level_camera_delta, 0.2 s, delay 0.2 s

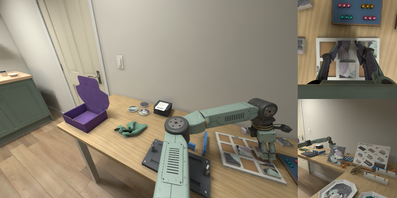R 561 467 344, 40 91 -13, -34 1 -94, 55. Base. Camera 526, 0 47 88, 100 0 0

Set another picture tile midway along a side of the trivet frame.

R499515499500500500491 B500500500
